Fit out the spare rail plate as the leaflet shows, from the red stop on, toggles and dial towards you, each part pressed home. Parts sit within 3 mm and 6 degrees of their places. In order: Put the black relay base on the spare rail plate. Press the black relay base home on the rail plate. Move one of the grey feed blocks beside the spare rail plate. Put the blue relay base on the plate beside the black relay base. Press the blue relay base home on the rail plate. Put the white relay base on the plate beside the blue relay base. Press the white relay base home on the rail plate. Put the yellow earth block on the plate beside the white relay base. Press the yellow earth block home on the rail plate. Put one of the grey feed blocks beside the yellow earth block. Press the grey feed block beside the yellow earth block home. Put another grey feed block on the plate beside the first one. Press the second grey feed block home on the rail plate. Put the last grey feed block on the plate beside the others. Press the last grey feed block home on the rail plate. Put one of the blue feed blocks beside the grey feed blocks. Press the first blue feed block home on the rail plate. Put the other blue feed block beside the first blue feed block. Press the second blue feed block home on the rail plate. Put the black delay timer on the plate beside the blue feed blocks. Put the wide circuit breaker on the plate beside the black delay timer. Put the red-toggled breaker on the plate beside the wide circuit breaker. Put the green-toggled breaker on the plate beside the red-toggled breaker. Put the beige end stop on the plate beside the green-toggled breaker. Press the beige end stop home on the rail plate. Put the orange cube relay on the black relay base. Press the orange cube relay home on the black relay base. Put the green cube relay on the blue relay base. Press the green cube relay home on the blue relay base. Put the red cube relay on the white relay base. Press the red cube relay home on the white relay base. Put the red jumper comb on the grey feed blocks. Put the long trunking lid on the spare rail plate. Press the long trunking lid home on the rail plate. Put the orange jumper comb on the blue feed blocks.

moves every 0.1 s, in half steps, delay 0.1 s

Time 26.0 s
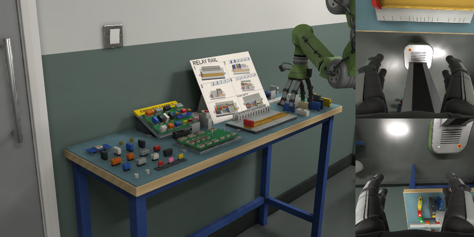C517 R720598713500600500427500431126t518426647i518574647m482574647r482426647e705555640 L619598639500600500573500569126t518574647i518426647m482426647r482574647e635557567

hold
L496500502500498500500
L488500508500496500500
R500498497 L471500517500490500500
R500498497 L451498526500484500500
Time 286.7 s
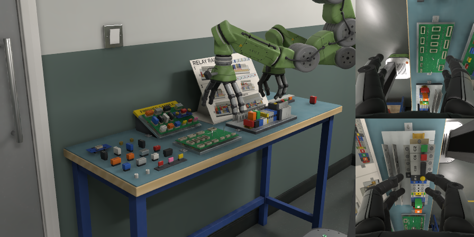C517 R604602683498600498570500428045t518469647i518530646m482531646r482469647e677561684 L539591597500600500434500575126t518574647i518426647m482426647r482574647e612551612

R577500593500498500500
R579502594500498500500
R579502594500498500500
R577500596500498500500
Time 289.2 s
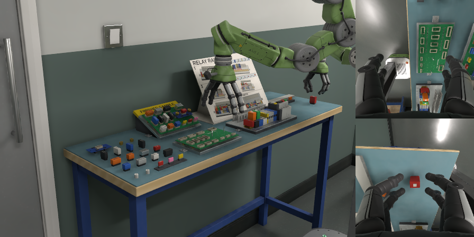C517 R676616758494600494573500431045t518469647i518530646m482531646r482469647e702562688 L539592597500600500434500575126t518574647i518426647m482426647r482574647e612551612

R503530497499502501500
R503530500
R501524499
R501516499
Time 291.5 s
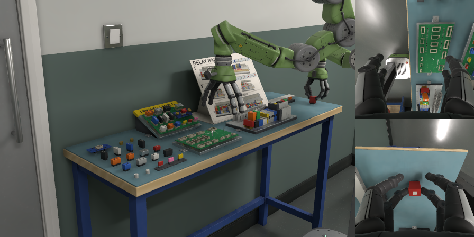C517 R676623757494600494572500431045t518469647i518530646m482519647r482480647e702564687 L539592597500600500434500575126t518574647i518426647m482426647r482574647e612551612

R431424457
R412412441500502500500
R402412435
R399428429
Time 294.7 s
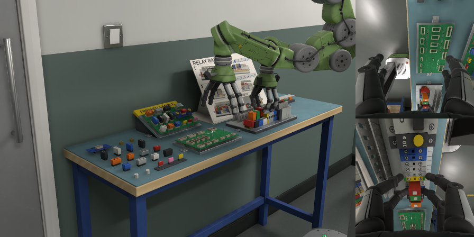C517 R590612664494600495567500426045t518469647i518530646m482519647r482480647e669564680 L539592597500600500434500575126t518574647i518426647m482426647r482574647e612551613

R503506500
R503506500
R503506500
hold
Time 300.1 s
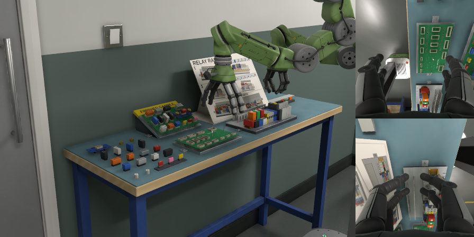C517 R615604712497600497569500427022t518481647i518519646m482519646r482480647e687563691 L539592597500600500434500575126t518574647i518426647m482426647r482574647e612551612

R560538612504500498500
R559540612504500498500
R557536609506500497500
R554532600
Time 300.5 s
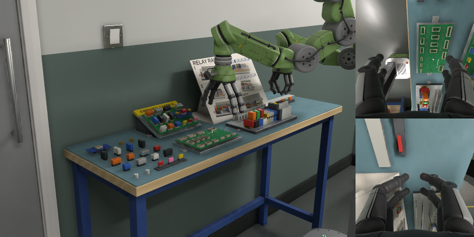C517 R626611735498600498569500427022t518481647i518519646m482519646r482480647e690564694 L539592597500600500434500575126t518574647i518426647m482426647r482574647e612551612

R548524586
R534516563503500497500
R522510538
R510504518
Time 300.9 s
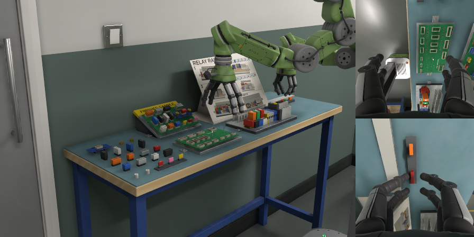C517 R636617752500600499569499427022t518481647i518519646m482519646r482480647e690564699 L539592597500600500434500575126t518574647i518426647m482426647r482574647e612551612

hold
hold
hold
R501510501501500501500e501514499
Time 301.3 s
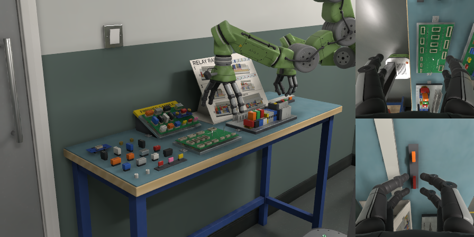C517 R637617755500600500569499427022t518481647i518519646m482519646r482480647e689564700 L539592597500600500434500575126t518574647i518426647m482426647r482574647e612551612

R501522501
R501530501
R500528500
R501524499
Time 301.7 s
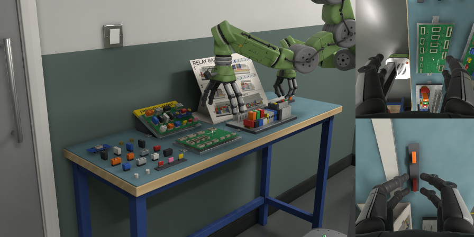C517 R636621755500600500569500427022t518481647i518519646m482519646r482480647e689566699 L539591597500600500434500575126t518574647i518426647m482426647r482574647e611552612

R503516497
R503508500501500501500
R503502500
hold
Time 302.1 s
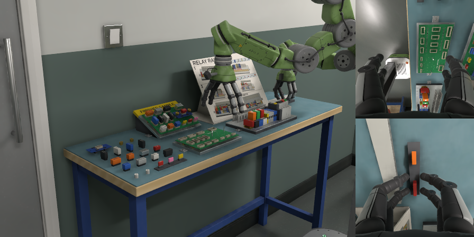C517 R636625755500600500569500427022t518481647i518519646m482519646r482480647e690567699 L539592597500600500434500575126t518574647i518426647m482426647r482574647e611552612

hold
Rt500503500i500498500m500498500r500503500
Rt500505500i500495500m500495500r500506500
Rt500505500
Rt500505500i500495500m500495500r500506500
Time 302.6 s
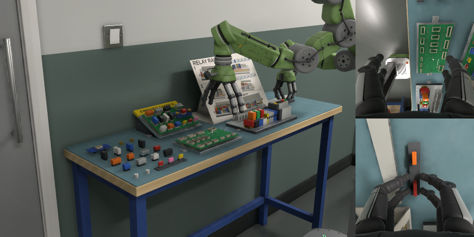C517 R636625755500600501569501427016t518485647i518516647m482516646r482484647e690567699 L539592597500600500434500575126t518574647i518426647m482426647r482574647e611552612

Rt500505500i500495500m500495500r500506500
Ri500495500m500495500
Rt500503499i500496499m500497499r500504498
Rt500505498i500492497m500492497r500509496
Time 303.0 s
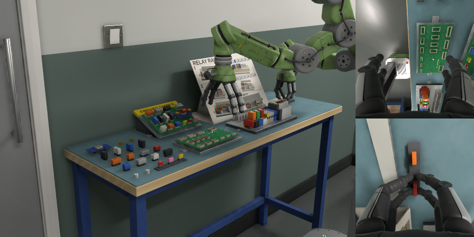C517 R636625755500600501569501427005t518490647i518511647m482512647r482489647e690567699 L539592597500600500434500575126t518574647i518426647m482426647r482574647e611552612

Rt500500501i500499500m500498500r500501500
Rt500499501i500501501m500498500
Rm500497500
hold
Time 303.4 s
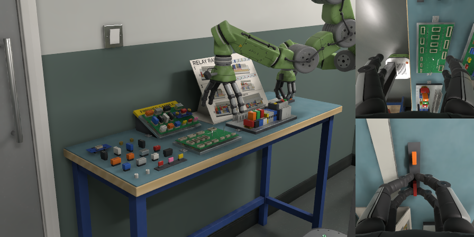C517 R636625755500600501569501427002t518491647i518509646m482511647r482489647e690567699 L539592597500600500434500575126t518574647i518426647m482426647r482574647e611552612

Rr500502499
Rt500496499
hold
Rt500495500
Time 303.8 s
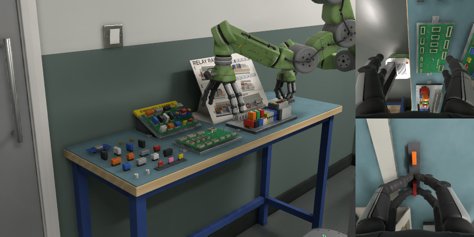C517 R636625755500600501569501427004t518489646i518509646m482510647r482489647e690567699 L539592597500600500434500575126t518574647i518426647m482426647r482574647e611552612

hold
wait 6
Ri500503499
hold
Ri500503500
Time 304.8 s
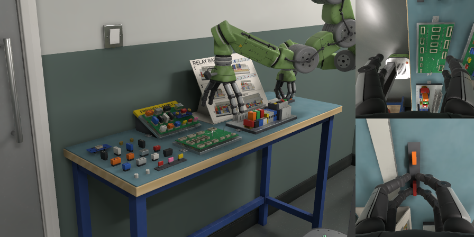C517 R636625755500600501569501427008t518485646i518510646m482510647r482489647e690567699 L539592597500600500434500575126t518574647i518426647m482426647r482574647e611552612

Ri500504501
Ri500505501
hold
hold
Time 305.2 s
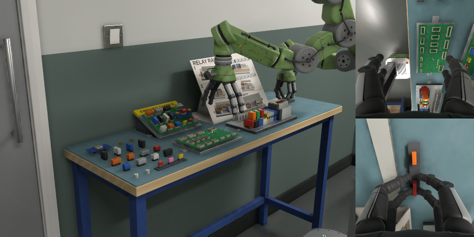C517 R636625755500600501569501427013t518485646i518514646m482510647r482489647e690567699 L539592597500600500434500575126t518574647i518426647m482426647r482574647e611552612

hold
hold
R503494500
R503490500
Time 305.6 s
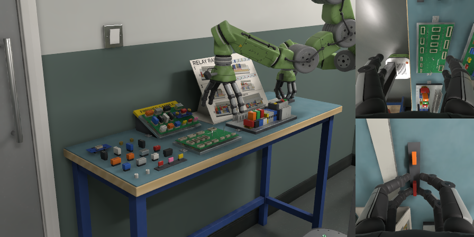C517 R636625755500600501569501427015t518485646i518516647m482510647r482489647e690567699 L539592597500600500434500575126t518574647i518426647m482426647r482574647e611552612

R501484499
R501480496
R497474489
R491466478
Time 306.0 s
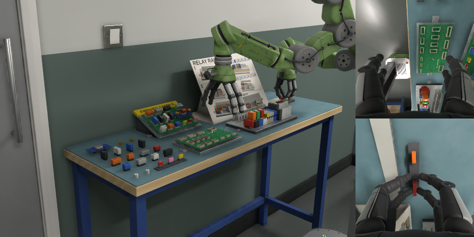C517 R636622755500600501569501427015t518485646i518516647m482510647r482489647e690567699 L539592597500600500434500575126t518574647i518426647m482426647r482574647e611552612

R480448454
R470428430
R459422409
R455428396
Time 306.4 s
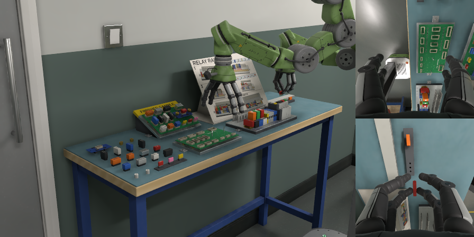C517 R631610744499600501568501427015t518485646i518516647m482510647r482489647e690565696 L539592597500600500434500575126t518574647i518426647m482426647r482574647e611552612

R452450391
R450474390
R450490390
R450496390
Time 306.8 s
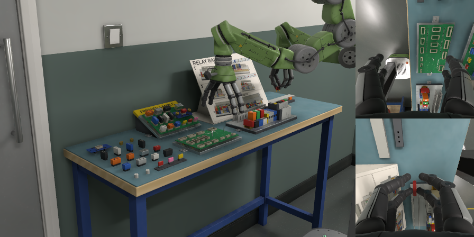C517 R621601722500600502569501427015t518485646i518516647m482510647r482489647e689562692 L539592597500600500434500575126t518574647i518426647m482426647r482574647e611552612

R450500390
R450500390
R450500390499502501500
R453500389
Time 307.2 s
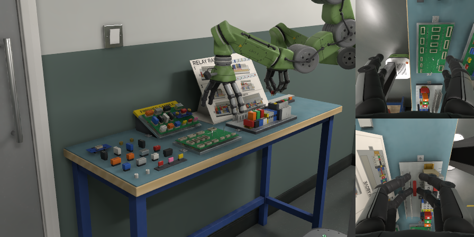C517 R610601699500600502568501427015t518485646i518516647m482510647r482489647e684562689 L539592597500600500434500575126t518574647i518426647m482426647r482574647e611552612

R453500392
R455500399
R464504416497500503500
R473512436
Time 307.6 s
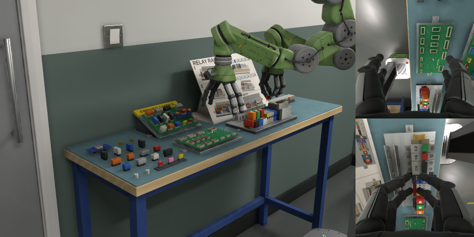C517 R601601678500600502568501427015t518485646i518516647m482510647r482489647e675562684 L539592597500600500434500575126t518574647i518426647m482426647r482574647e611552612

R483526462
R494538483
R503536494
R503524497
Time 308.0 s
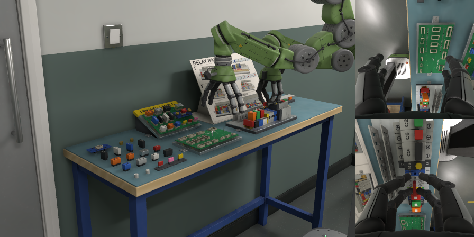C517 R597608671499600501568501427015t518485646i518516647m482510647r482489647e672564681 L539592597500600500434500575126t518574647i518426647m482426647r482574647e612552612

R503510500
hold
hold
R503500500
hold
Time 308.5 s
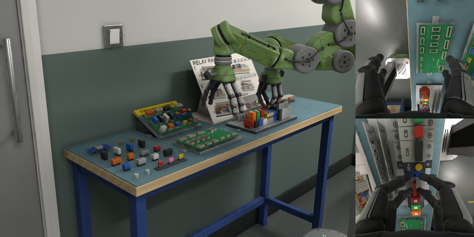C517 R597610671499600501568501427015t518485646i518516647m482510647r482489647e673565681 L539592597500600500434500575126t518574647i518426647m482426647r482574647e612552612

R503502500
R503504500500502497500
R503506500
R503506500
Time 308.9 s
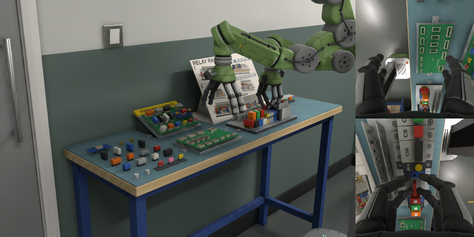C517 R597610671500600501568501426015t518485646i518516647m482510647r482489647e672565681 L539592597500600500434500575126t518574647i518426647m482426647r482574647e612552612

R503508500
R503510500
R503508500
R503506500
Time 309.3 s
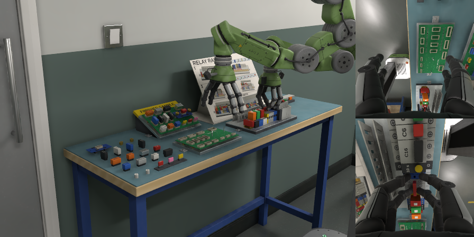C517 R597612671500600501567500426015t518485646i518516647m482510647r482489647e672565681 L539592597500600500434500575126t518574647i518426647m482426647r482574647e612552612

hold
hold
hold
R503502500
R503504500
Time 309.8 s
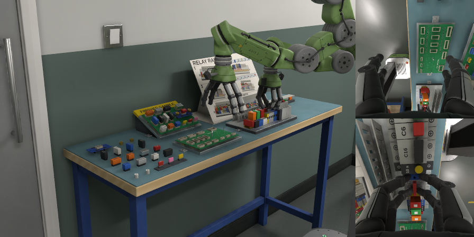C517 R597613671500600501567500426015t518485646i518516647m482510647r482489647e673565681 L539592597500600500434500575126t518574647i518426647m482426647r482574647e612552612

hold
hold
hold
Rt500495500i500503500m500503500r500498500
hold
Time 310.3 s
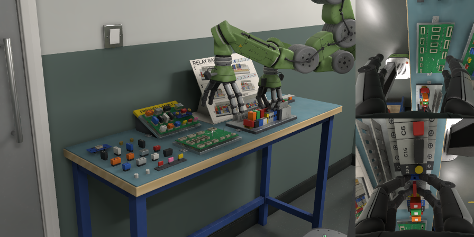C517 R597614671500600501567500426016t518485646i518517647m482510647r482489647e673566681 L539592597500600500434500575126t518574647i518426647m482426647r482574647e611552612

Rr500497500
Rm500503499
Rr500497499
Rm500503500r500497500
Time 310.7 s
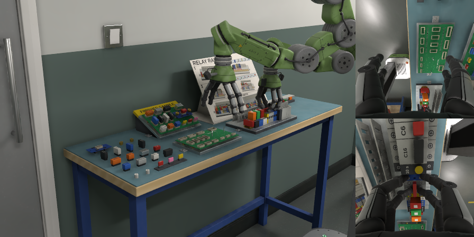C517 R597614671500600501567500426023t518480646i518519647m482513646r482486647e673566681 L539592597500600500434500575126t518574647i518426647m482426647r482574647e611552612

Rm500504501r500497500
Rm500504501r500496500
Rm500504500
hold
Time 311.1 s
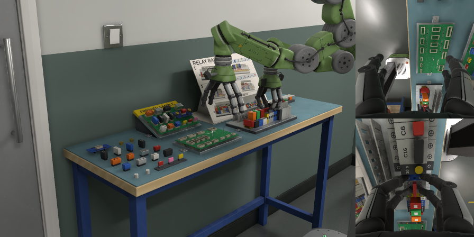C517 R597614671500600501567500426023t518480646i518519647m482517647r482483646e673566681 L539592597500600500434500575126t518574647i518426647m482426647r482574647e612552612

Rm500503500
Rm500501500r500499500
R503496500t500497500i500503500m500503500r500496500
R503486500t500492500i500509500m500508500r500491500
R503476500t500488500i500512500m500512500r500488500
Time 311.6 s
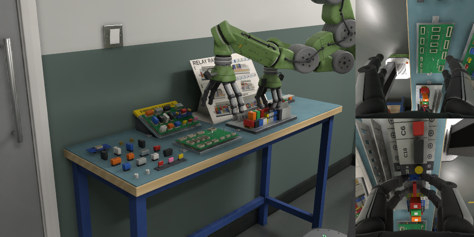C517 R597614671500600501567500426024t518480646i518520647m482520647r482480646e673566681 L539592597500600500434500575126t518574647i518426647m482426647r482574647e612552612

R503468500t500491500
R504466501
R507460513
R512458531
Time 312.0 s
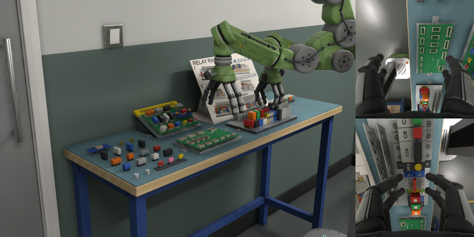C517 R598608671500600501567501426047t518468647i518531647m482531647r482469646e672564681 L539592597500600500434500575126t518574647i518426647m482426647r482574647e612552612

R520468557
R529484580
R535496597
R537500607
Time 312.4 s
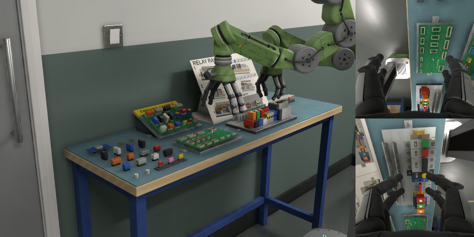C517 R601602682500600500567500426048t518468647i518532647m482532647r482468646e675563684 L539592597500600500434500575126t518574647i518426647m482426647r482574647e612552612

R538500611501498499500
R540500612
R540500612
R538500614
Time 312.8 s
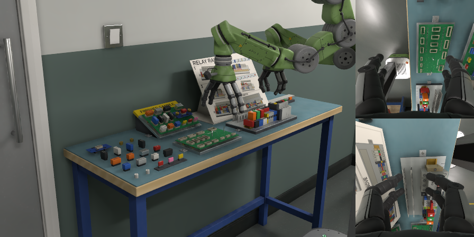C517 R608602704500600500568500427048t518468647i518532647m482532647r482468646e680562690 L539592597500600500434500575126t518574647i518426647m482426647r482574647e611552612

R538500614501500501500
R537500612
R538502611
R538506614
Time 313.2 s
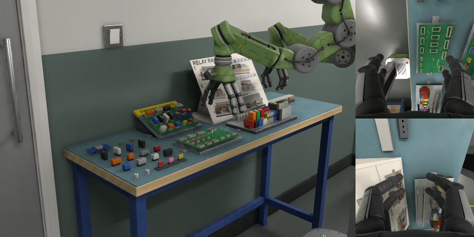C517 R616602727499600500568500427048t518468647i518532647m482532647r482468646e682562695 L539592597500600500434500575126t518574647i518426647m482426647r482574647e611552612

R538518614
R538534611503498500500
R537550607
R534562598
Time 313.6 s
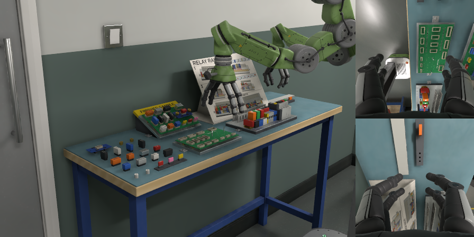C517 R623606751500600500568500427048t518468647i518532647m482532647r482468646e681561703 L539592597500600500434500575126t518574647i518426647m482426647r482574647e611552612

R526562577
R518556553
R511540529
R506524511
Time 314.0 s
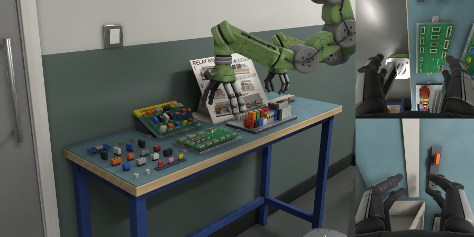C517 R628618767500600500569500427048t518468647i518532647m482532647r482468646e680563710 L539592597500600500434500575126t518574647i518426647m482426647r482574647e611552612

R501510501
hold
hold
hold
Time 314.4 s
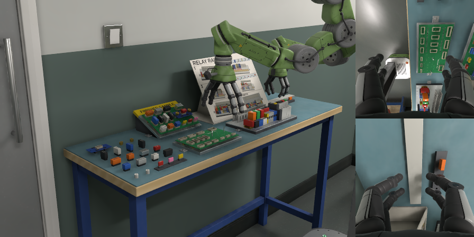C517 R629622769500600501569501427048t518468647i518532647m482532647r482468646e680563711 L539592597500600500434500575126t518574647i518426647m482426647r482574647e612552612

R500510497
R501522496499500499500
R503530497
R501530499
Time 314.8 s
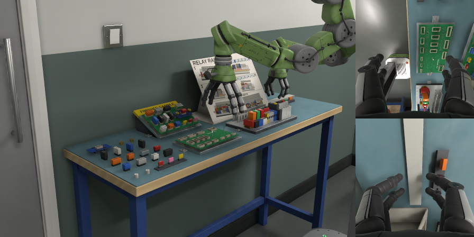C517 R629624769500600500569500427048t518468647i518532647m482532647r482468646e680563711 L539592597500600500434500575126t518574647i518426647m482426647r482574647e611552612

R501524499
R503514500
R503506500
hold
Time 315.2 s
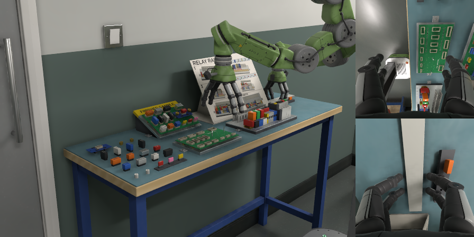C517 R629629768500600500569500427048t518468647i518532647m482532647r482468646e680564711 L539592597500600500434500575126t518574647i518426647m482426647r482574647e611552612

hold
hold
Rt500505500i500494500m500494500r500505500
Rt500511500i500489500m500489500r500511500
Rt500503499i500495499m500495499r500504499
